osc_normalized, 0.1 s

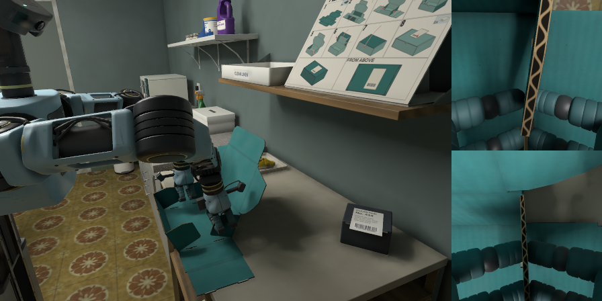R 490 -120 921, 17 0 -99, 0 -100 0, 0, tips 19 -7 107, 19 5 107, -19 7 107, -19 -6 107. L 437 123 901, 0 0 -100, 0 100 0, 0, tips 19 8 110, 19 -8 109, -19 -8 109, -19 8 109. Base. Camera 257 -784 1403, 33 88 -33, 93 -37 -4

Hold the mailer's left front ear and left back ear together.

[-0.014, -0.002, -0.013, -0.004, -0.111, -0.001, 1.00, 0.000, 0.000, 0.000, 0.000, 0.000, 0.000, 0.000, 0.000, 0.000, 0.000, 0.000, 0.000, -0.002, -0.003, -0.026, 0.000, 0.000, 0.000, 1.00, 0.000, -0.009, -0.026, 0.000, 0.025, -0.035, 0.000, 0.022, -0.029, 0.000, -0.023, -0.032, 0.000, 0.000, 0.000]
